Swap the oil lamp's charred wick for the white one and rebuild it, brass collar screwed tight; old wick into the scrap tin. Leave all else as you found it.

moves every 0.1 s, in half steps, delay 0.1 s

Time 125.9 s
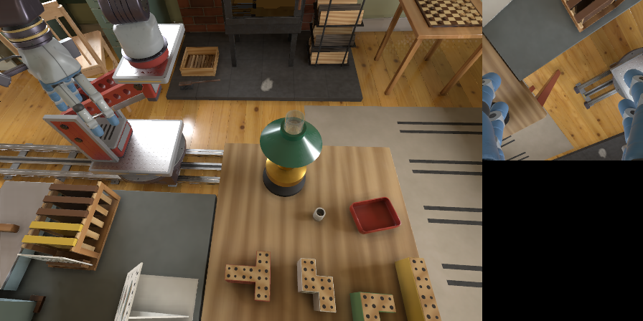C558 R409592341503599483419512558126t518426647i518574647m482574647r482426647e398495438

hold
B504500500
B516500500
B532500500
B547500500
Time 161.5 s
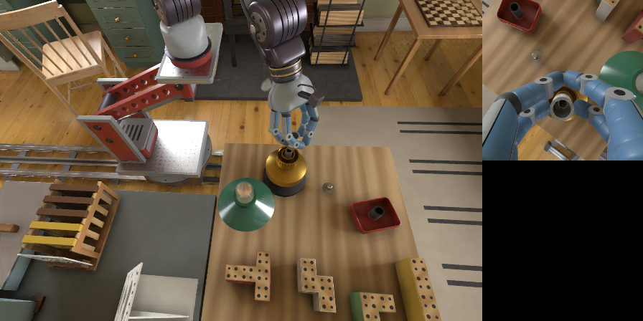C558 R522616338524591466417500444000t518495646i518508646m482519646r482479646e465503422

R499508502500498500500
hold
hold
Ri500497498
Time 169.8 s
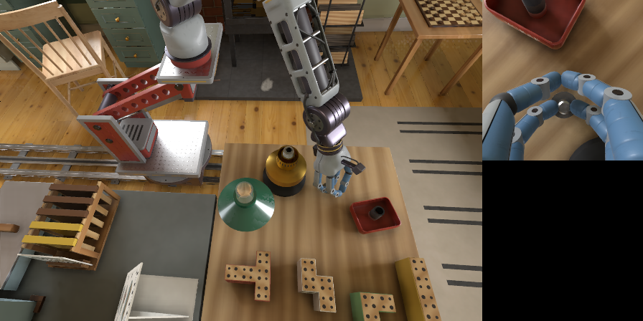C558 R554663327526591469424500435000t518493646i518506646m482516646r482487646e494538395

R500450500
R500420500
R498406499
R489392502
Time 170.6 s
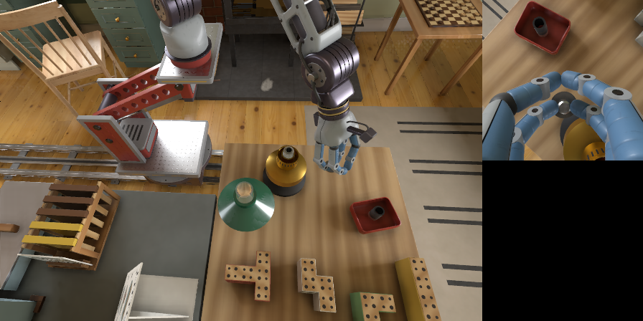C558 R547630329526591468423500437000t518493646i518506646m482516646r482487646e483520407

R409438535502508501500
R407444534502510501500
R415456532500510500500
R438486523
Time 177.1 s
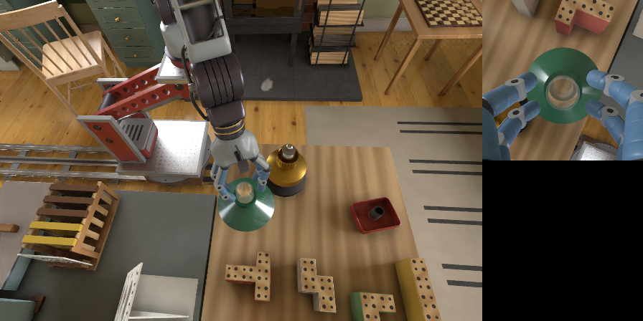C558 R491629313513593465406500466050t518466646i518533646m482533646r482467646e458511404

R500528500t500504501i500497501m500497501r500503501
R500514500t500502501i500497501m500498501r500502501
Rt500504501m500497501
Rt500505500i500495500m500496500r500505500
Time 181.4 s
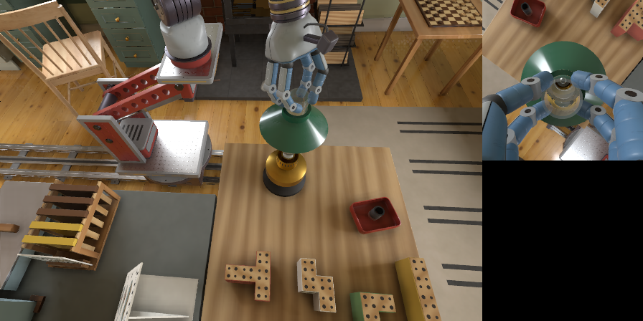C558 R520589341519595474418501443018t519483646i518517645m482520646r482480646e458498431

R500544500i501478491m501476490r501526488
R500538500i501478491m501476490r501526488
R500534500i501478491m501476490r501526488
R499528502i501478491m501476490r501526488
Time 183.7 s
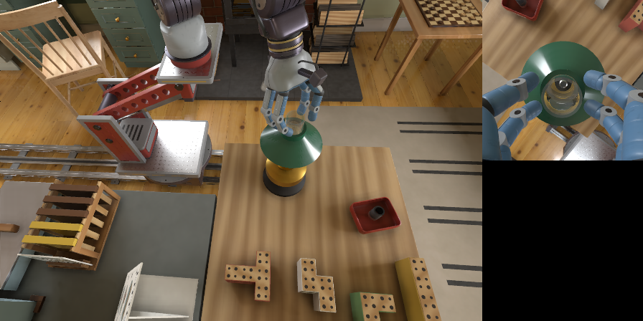C558 R520604341519595474418501443051t518466646i518532646m482534646r482466646e461501426

hold
hold
R500486500t500500501i500500501
R500460500
R497432505t500496500i500504500m500503500r500496500
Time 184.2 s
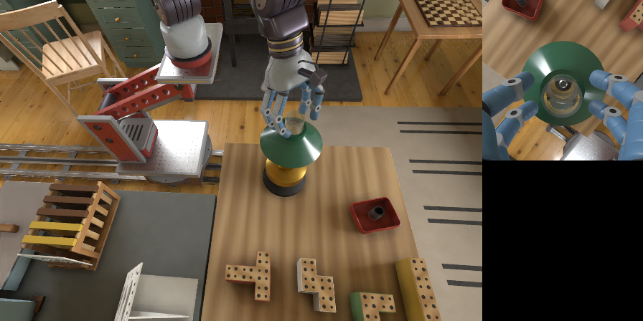C558 R520603341519595474418501443058t519463646i518537646m482538646r482463646e461500427

R490412515497500498500t500493500i500508500m500507500r500493500
R478408533492500494500t500490500i500510500m500510500r500490500
R465416551484500492500
R465436556484502492500
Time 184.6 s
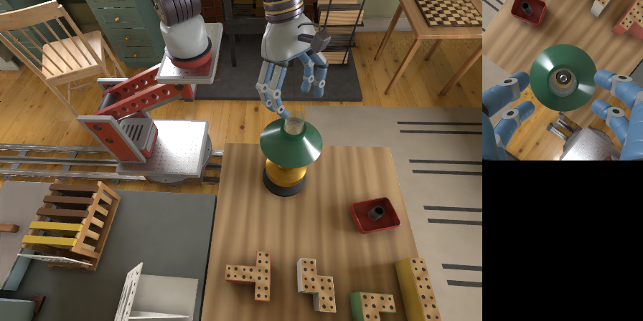C558 R518587344521594472418501443071t519456647i518543647m482543646r482457646e455496435

R470454547487502494500
R481474528493500496500
R491488513
R499498502
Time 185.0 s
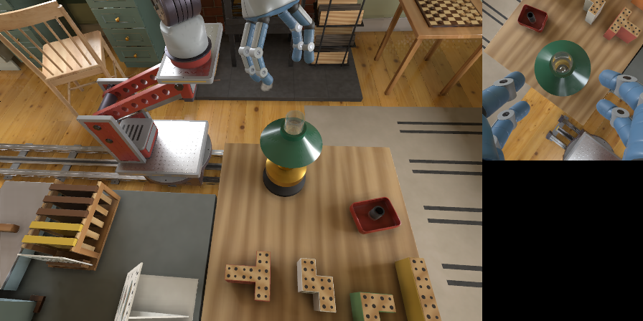C558 R511577354525589463417500443079t519453647i518547647m482547646r482453646e445492451

R500500500500500500500
R500500500
R500500500
hold
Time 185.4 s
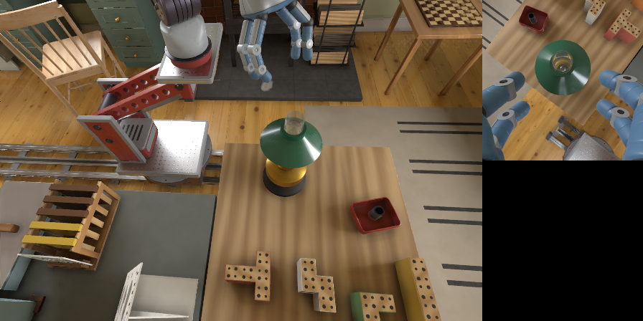C558 R511577354526589463418500443079t519453647i518547647m482547646r482453646e444492451

hold
hold
hold
hold
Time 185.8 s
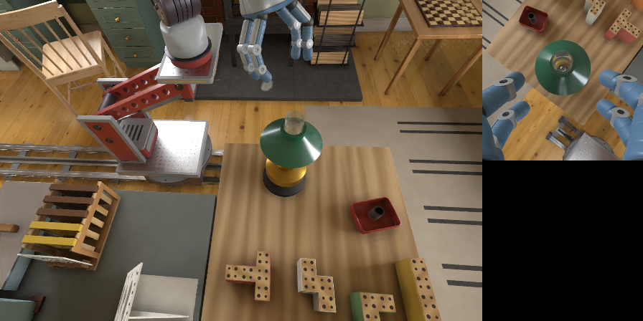C558 R511577354526589463418500443079t519453647i518547647m482547646r482453646e444492451

done
